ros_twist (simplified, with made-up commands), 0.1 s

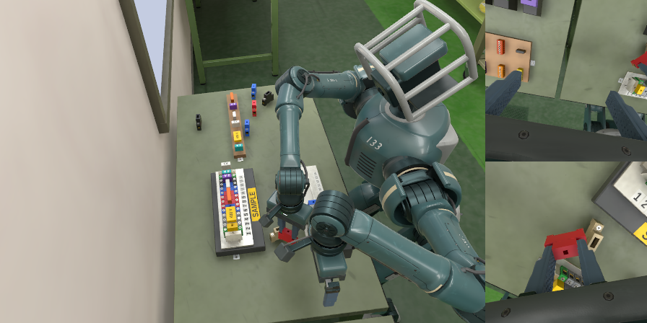R 365 181 101, 0 0 -100, 77 -64 0, 29. L 338 401 279, 0 -1 -100, -1 -100 1, 110. Base. Camera 481 772 1028, -1 -68 -73, -99 9 -7

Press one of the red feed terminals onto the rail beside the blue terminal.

right_twist: {linear: {x: -0.096, y: -0.132, z: 0.087}, angular: {x: 0.01, y: -0.01, z: 0.71}}
right_gripper: {position: 0.019}
left_twist: {linear: {x: 0.000, y: 0.000, z: 0.000}, angular: {x: 0.00, y: 0.00, z: 0.00}}
left_gripper: {position: 0.110}
cmd_vel: {linear: {x: 0.000, y: 0.000}, angular: {z: 0.00}}
